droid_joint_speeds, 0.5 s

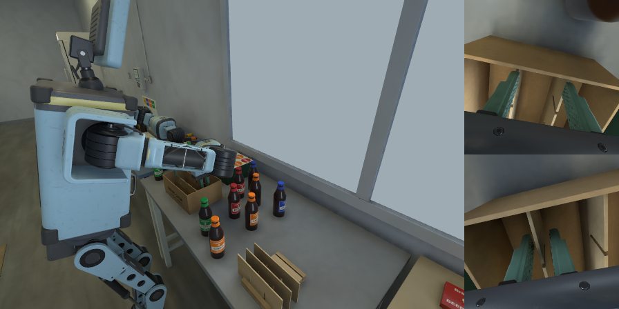R joints 85 19 -98 96 69 -79 -13, 411 -44 831, 1 -2 -100, -100 -6 -1, 22. L joints 86 37 -96 116 68 -81 -6, 371 137 866, 0 0 -100, 100 6 0, 56. Torso joints 487. Base. Camera -25 -883 1444, 54 73 -42, 80 -60 -3

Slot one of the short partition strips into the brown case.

[0.09, 0.03, 0.07, 0.11, 0.09, -0.11, 0.03, 0.80, 0.00, 0.00, 0.00, 0.00, 0.00, 0.00, 0.00, 0.49, 0.000, 0.000, 0.000, 0.000]
